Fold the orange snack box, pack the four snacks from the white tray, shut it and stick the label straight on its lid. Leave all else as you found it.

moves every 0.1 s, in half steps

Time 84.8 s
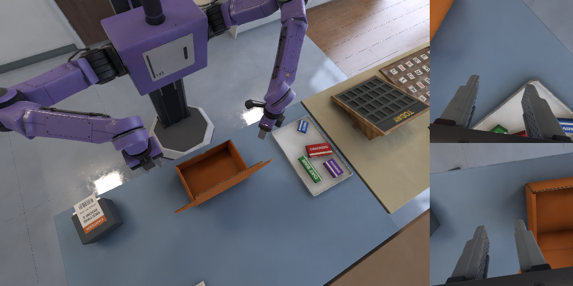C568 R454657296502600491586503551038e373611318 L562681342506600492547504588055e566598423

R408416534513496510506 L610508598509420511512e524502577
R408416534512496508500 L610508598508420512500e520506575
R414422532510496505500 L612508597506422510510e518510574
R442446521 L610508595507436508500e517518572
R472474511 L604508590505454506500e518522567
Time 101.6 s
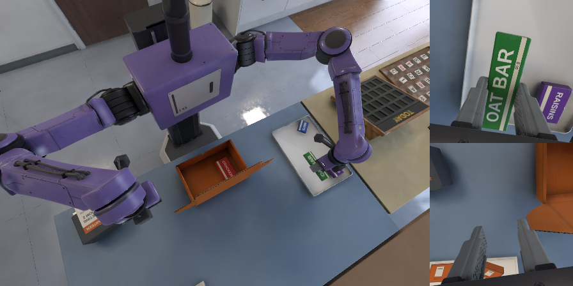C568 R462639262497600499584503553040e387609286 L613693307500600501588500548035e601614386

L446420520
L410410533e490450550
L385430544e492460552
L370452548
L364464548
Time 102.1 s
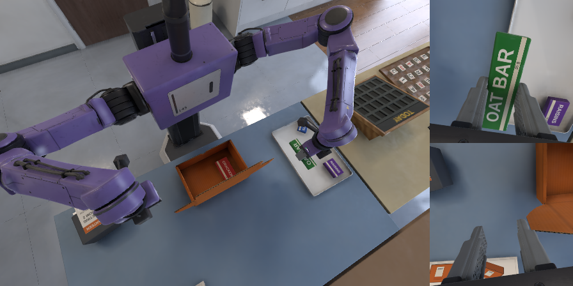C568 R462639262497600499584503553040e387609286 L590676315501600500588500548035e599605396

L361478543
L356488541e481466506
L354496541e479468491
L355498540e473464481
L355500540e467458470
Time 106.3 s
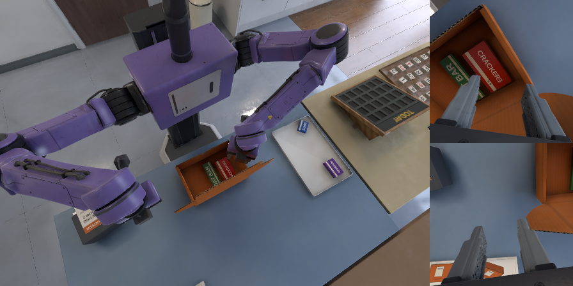C568 R462639262497600499584503553040e387609286 L532675310499600499595500469058e585599369

L630512565502580499500e593562605
L630512565502580499504e579566614
L630512565502580499500e565570618
L631512567502580499504e549570621
L630510565502580499500e534568623
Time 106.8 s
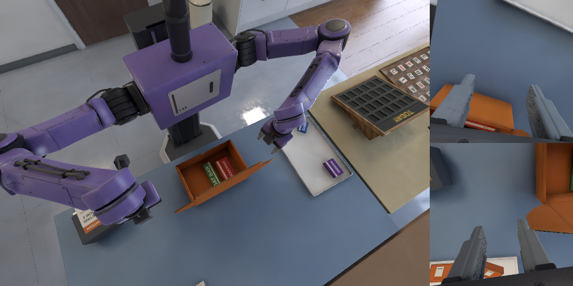C568 R462639262497600499584503553040e386609286 L562677325499600499557500418066e603614396

L630510565500580497504e519568618
L628512567502580496500
L628512567502580496500
L631512567502580499500
L631510567502580499500
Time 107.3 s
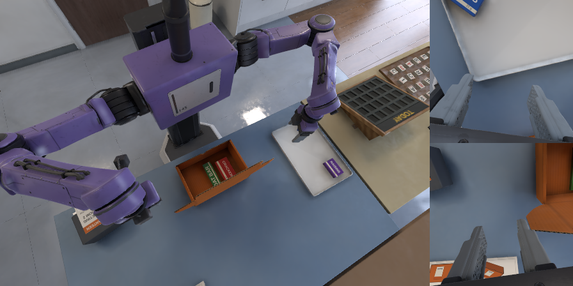C568 R462639262497600499584503553040e387609286 L592679341499600499497499400070e604628422

L631512567502574499500
L630512565502566499503
L630512565502542499500
L621510562
L583508545
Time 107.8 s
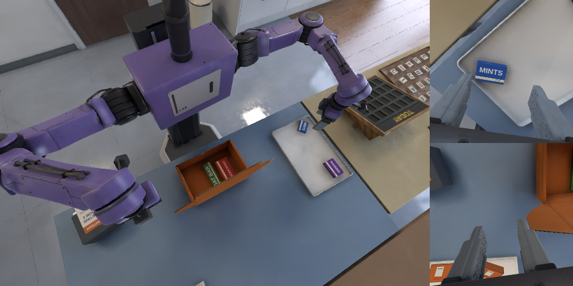C568 R462639262497600499584503553040e387609286 L620682355499600500461499408073e599635435

L539504521
hold
hold
L500500500
hold
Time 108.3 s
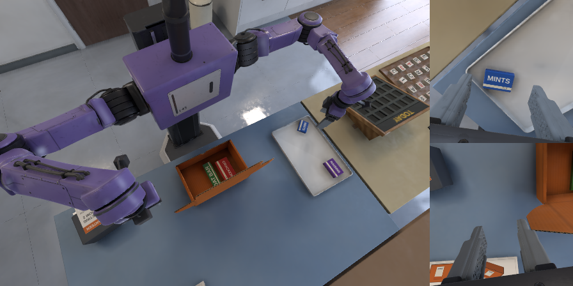C568 R462639262497600499584503553040e387609286 L623682357500600500461500408073e599636437

L501500502500502500500
hold
hold
hold
L484538503500498500500
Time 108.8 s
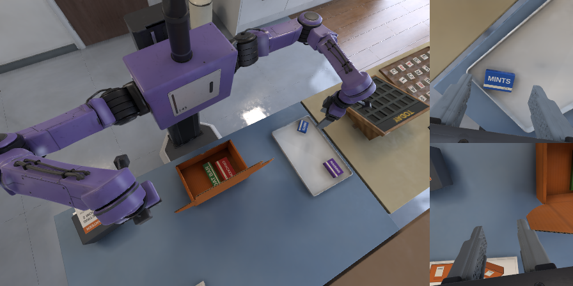C568 R462639262497600499584503553040e387609286 L623682357500600500460500408073e599636437

L471578506500498500503
L467606507500498500500
L475606505
L485586505
L494560502
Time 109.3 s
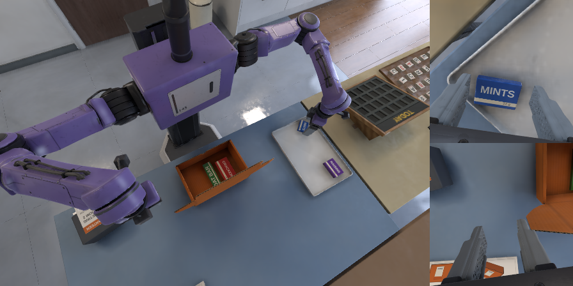C568 R462639262497600499584503553040e387609286 L617704358500600501461500408076e598639439

L500530503
hold
L501502502
hold
L500500500500500500477
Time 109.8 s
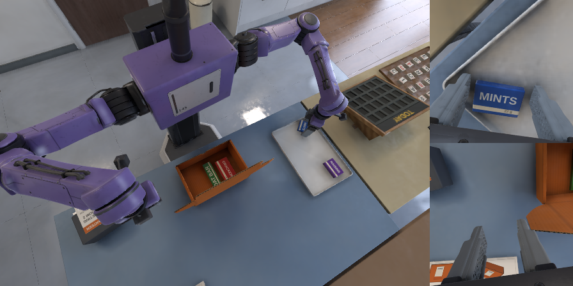C568 R462639262497600499584503553040e387609286 L617706358500600500461500408075e598639439

hold
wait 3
L500500500500500500491
L500496500
L500474500
L500448500
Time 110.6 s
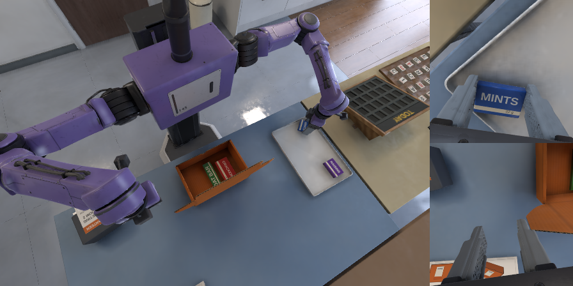C568 R462639262497600499584503553040e387609286 L618704358500600500461500408059e597639439

L500430500
L498430501
L500452500
hold
hold
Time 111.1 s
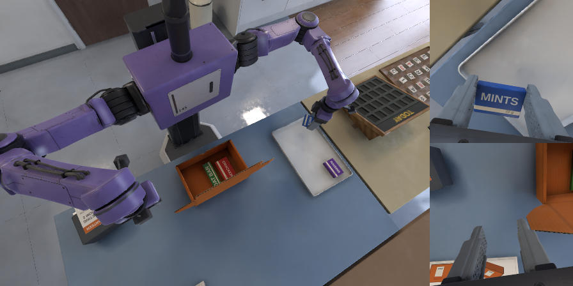C568 R462639262497600499584503553040e387609286 L617693358500600500461500408059e597638440

hold
hold
L475466487500488500500
L450436472500472500500
L417438452500450500500
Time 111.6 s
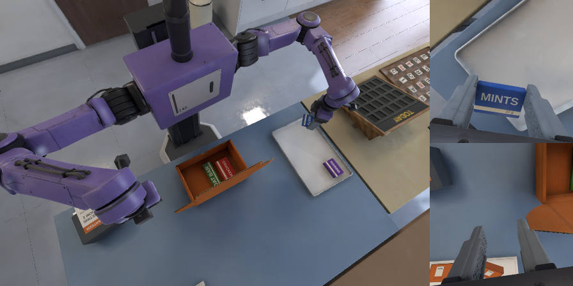C568 R462639263497600499584503553040e387609286 L612686355500600500472500404059e598637438

L395464439500432500500
L383484434500420500500
L380490431501416502500e527466427
L379490433500414503500e524466414
L378490431500416503500e519458402
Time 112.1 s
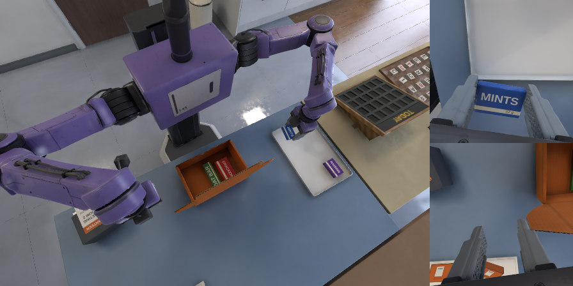C568 R462639262497600499584503553040e387609286 L585682340500600501536500407059e604630423

L378490431498416501500e511448396
L380490431500416500500e502440388
L380490431498414501500e488438381
L380490431498414501500e474436377
L379490433498414501500e461436378
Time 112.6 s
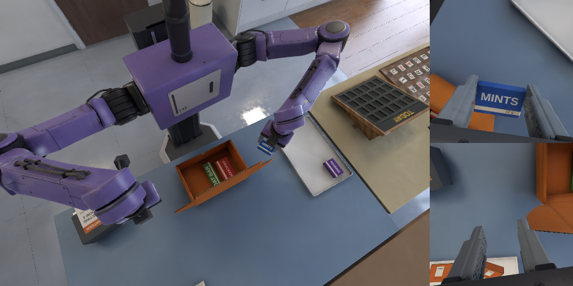C568 R462639262497600499584503553040e387609286 L558679323501600501587500450059e603616396

L378490431498416501500e447436380
L378490431498416501500e434438383
L379490430498416501500e419440390
L380490431498416501500e408444399
L380490431498416501500e399452407
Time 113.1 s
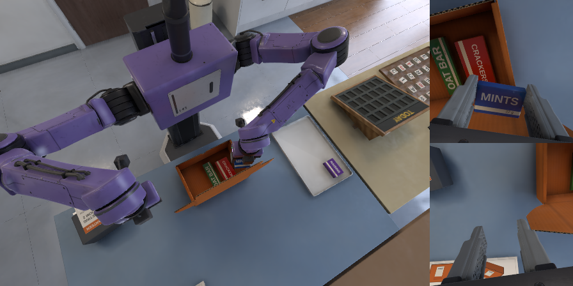C568 R462639262497600499584503553040e387609286 L530677307501600501599499516059e587601369

L379488430497426500500e393462415
L378490431496442501500e390474421
L379490430497466503500e391490428
L382496433497484503500e397508433
L401528443e413530438
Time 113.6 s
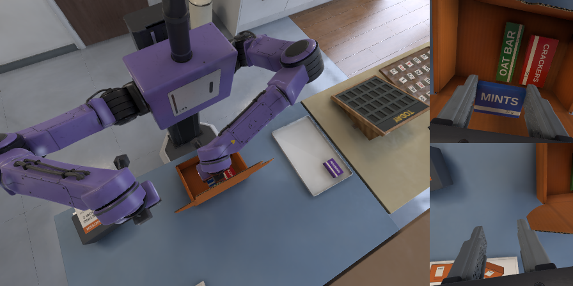C568 R461639262497600499584503553040e387609286 L503676291500600501588499548059e561597350

L424564457e432544445
L457592474e459550456
L482600489e481550466
L497604497e492550472
L500600500
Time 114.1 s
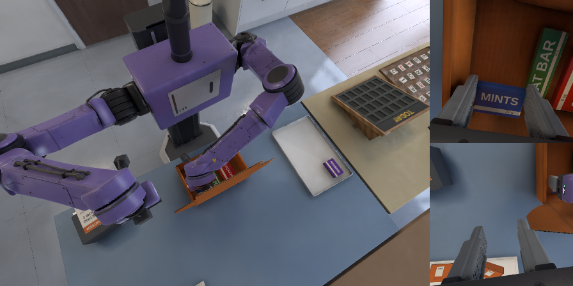C568 R462639262497600499584503553040e387609286 L495697287500600501588500548059e552607340

L502580499
L500554500
L500528500
hold
hold
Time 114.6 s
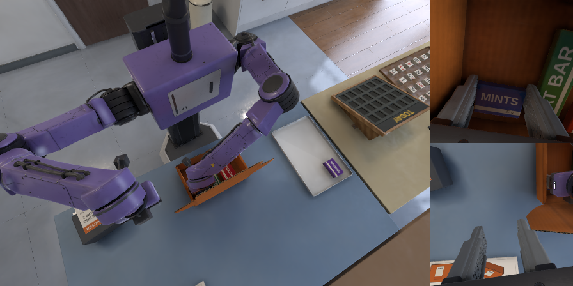C568 R462639262497600499584503553040e387609286 L495707287500600500588500548059e550613337

hold
L500500500500500500510
L500500500500500500509
hold
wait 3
L500490500
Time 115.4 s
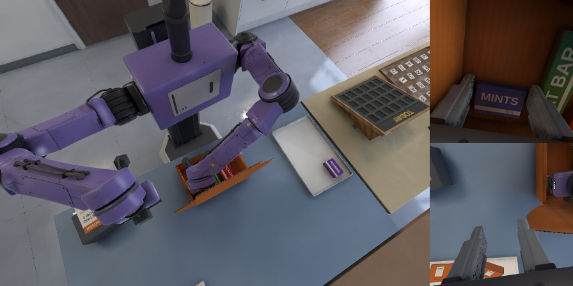C568 R462639262497600499584503553040e387609286 L495707287500600500588500548068e550613337

L502444499e510476512
L503390500e515450524
L504356502e516434534
L509352508e515432539
L543382526e543440550
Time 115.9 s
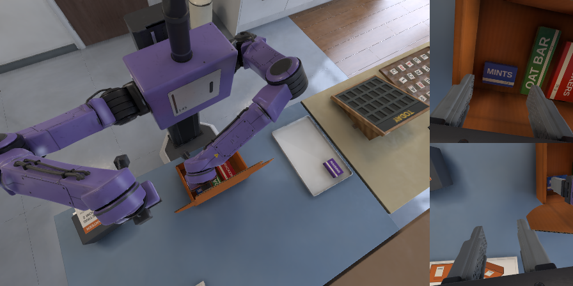C568 R462639262497600499584503553040e387609286 L496684287500600499588501548068e553602343

L584420549e576450564
L617460569e602466579
L630484578e610480588
L634496580e608494595
L634500577e601502603
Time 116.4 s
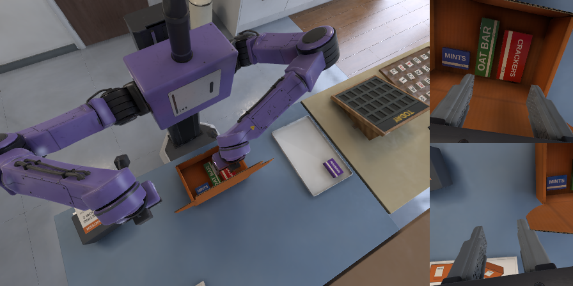C568 R462639262497600499584503554040e387609286 L520673302499600499588501548068e575594362

L636500576e594512609
L639500573e588522615
L641502572e577532618
L642502571e566540623
L641502569e554548625
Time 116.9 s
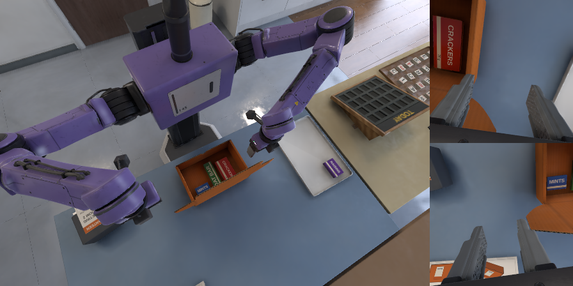C568 R462639262497600499584503554040e387609286 L552673319499600499588501548068e595600389

L641500569503500497503e543556621
L639502570e532562617
L641502566e521566608
L643508546
L646512520
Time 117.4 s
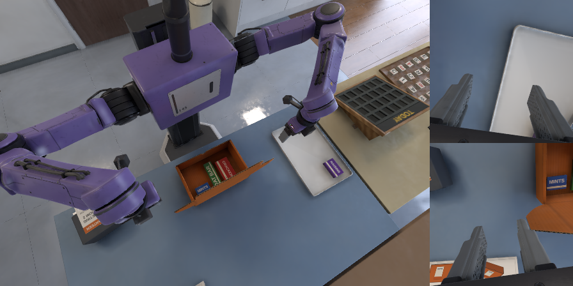C568 R462639263497600499584503553040e387610286 L584673333499600499588501548071e602615416

L644520484
L645526457502500499500
L641528440e508498433
L641528434e506502418
L640528436e503506408
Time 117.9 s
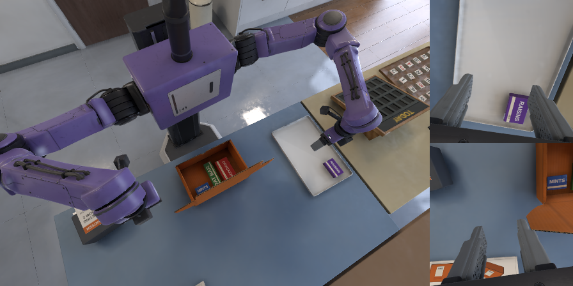C568 R462639262497600499584503553040e387609286 L617678325499600501588501548071e604616407

L632528439e499514406
L590520460
L541510480
hold
hold
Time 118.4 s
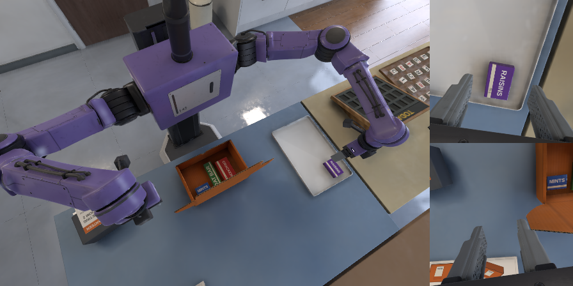C568 R462639262497600499584503553040e387609286 L635682317499600500588501548071e603618394

hold
L510524484
L517550467
L519568460
L516572463
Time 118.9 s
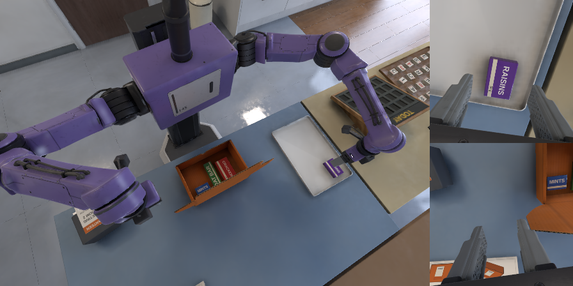C568 R462639262497600499584503553040e387609286 L637689312499600500588500548071e603621388

L512576474
L508576482
L505566490
L502552496e501528492
L500530500
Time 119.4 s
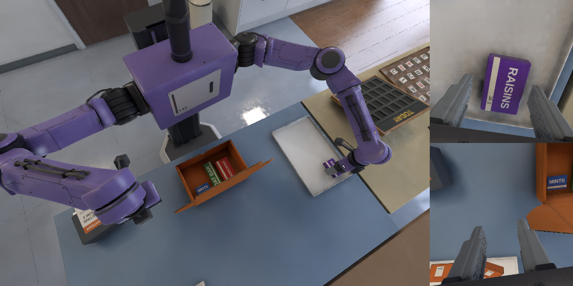C568 R462639262497600499584503553040e387609286 L639705308499600500588500548071e602628380

hold
L500502500
hold
hold
L500500500500500500472
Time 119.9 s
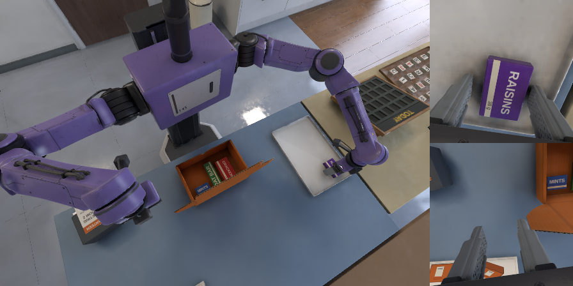C568 R462639262497600499584503553040e387609286 L639707308500600500588500548071e602629380

hold
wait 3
L500500500500500500491
L500494500
L500472500
L500446500
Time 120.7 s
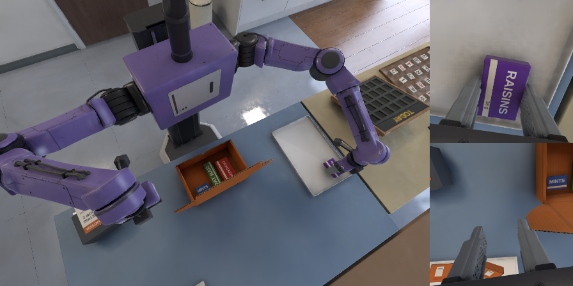C568 R462639262497600499584503553040e387609286 L639704308500600500588500548049e602629381

L500430500
L498430501
L500452500
hold
hold
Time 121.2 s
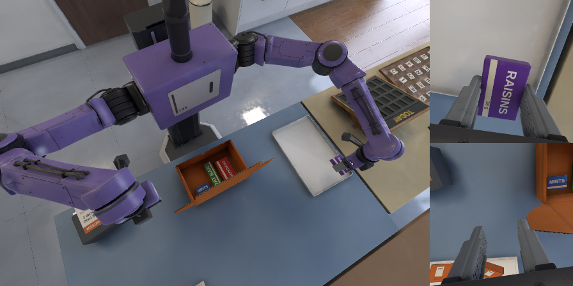C568 R462639262497600499584503553040e387609286 L639693308500600500588500548049e602623382

hold
hold
L472460508
L442424515e505462549
L406418525
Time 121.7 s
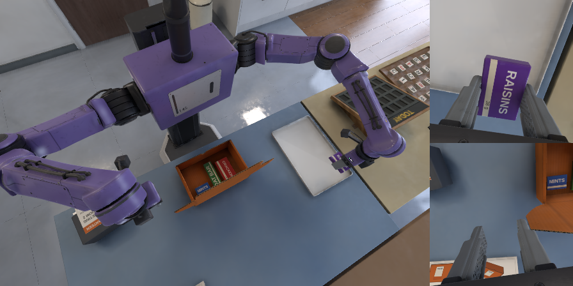C568 R462639262497600499584503553040e387609286 L633685310500600500588500548049e602619386

L381440533
L365458536
L362464536e497472552
L361472535e497478542
L360478533e495480531
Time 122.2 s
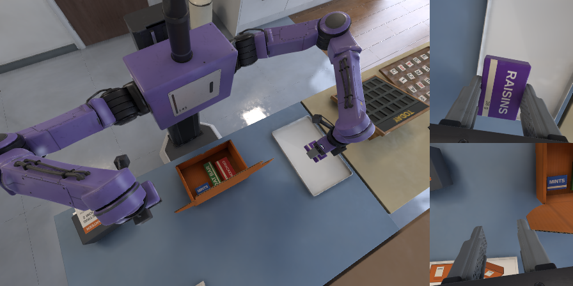C568 R462639262497600499584503553040e387609286 L602675317501600499588500548049e602612400

L356488531e492478515
L356494529e490474503
L355498527e487472490
L355500527e483468480
L355500527e480464470
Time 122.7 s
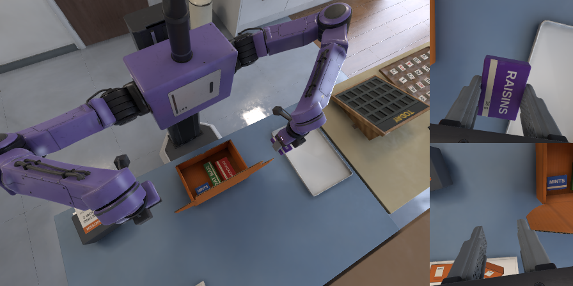C568 R462639262497600499584503553040e387609286 L569674323501600500588499548049e599606401

L355500527e473458460
L355500527e467454449
L355500524e459452440
L354500514e446450425
L357500499e434454411
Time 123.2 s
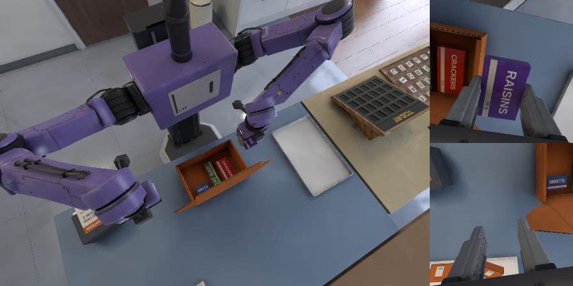C568 R462639262497600499584503553040e387609286 L536674328501600500588499548049e591594388

L365500465e423464395
L375500434e414478387
L382500414e407492388
L384500407e402504395
L384500407e400514404
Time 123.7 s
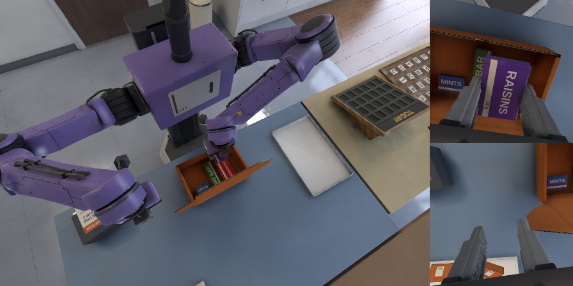C568 R462639262497600499584503553040e387609286 L508674311501600501588499548049e570589363

L386506410e399524413
L402536423e410536422
L426570442e429548432
L457596466e454552447
L483604486e475550461
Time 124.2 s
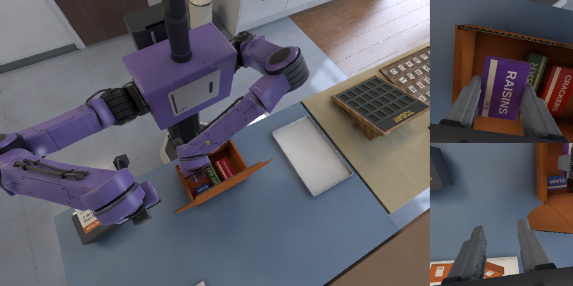C568 R461639262497600499584503553040e387609286 L490687297500600501588499548049e551598345

L497604497e487546469
L500600500e489546472
L500580500
L498556501
L500528500
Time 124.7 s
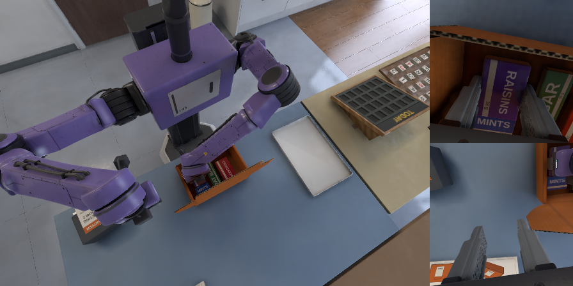C568 R462639262497600499584503553040e387609286 L490706297500600500588500548049e549607339

hold
hold
hold
hold
L500500500500500500510
L500500500500500500509
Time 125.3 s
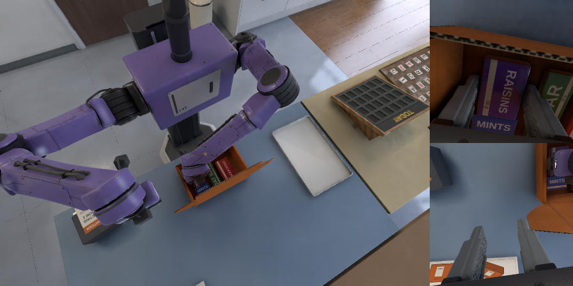C568 R462639262497600499584503553040e387609286 L490707297500600500588500548059e548608339

hold
hold
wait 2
L501472502
L501424502e513464521
L500382500e517446533
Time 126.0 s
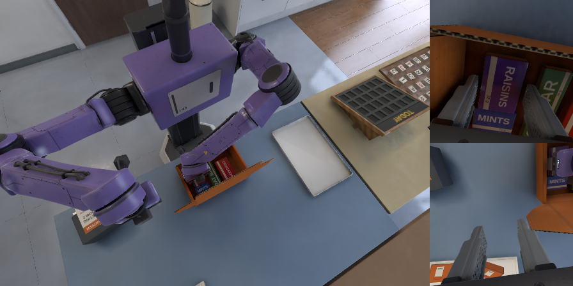C568 R462639262497600499584503553040e387609286 L490701297500600500588500548058e549605340

L500364503e517442538
L515368511502498499497e526442546
L541382526e545444556
L570404545502498499497e567448569
L595426561501498502500e586458582
